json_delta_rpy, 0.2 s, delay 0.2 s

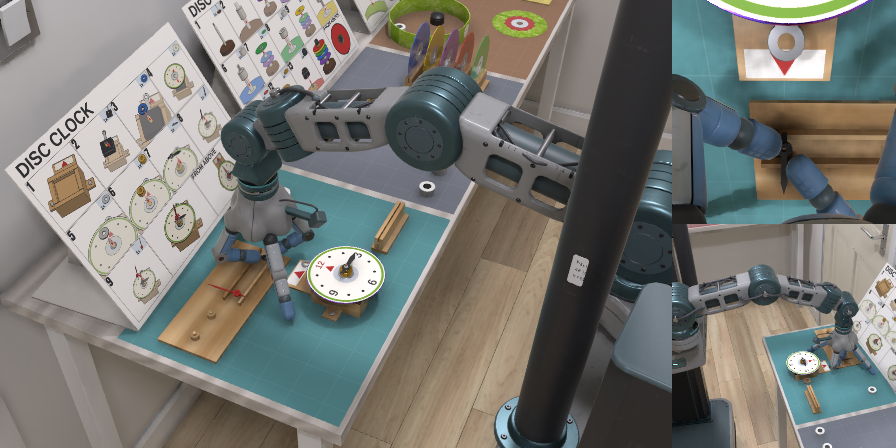R 116 668 0, 0 1 -100, -80 60 0, 12, tips 0 -16 127, 124 0 138, 0 16 127, -124 0 138. Base. Camera -579 80 920, 62 40 -68, 54 -84 -1

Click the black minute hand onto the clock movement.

{"arm": {"grip": 0.00, "thumb": {"thumb_x": 0.0, "thumb_y": 1.7, "thumb_z": 0.0}, "middle": {"middle_x": 0.0, "middle_y": -1.4, "middle_z": 0.0}}}
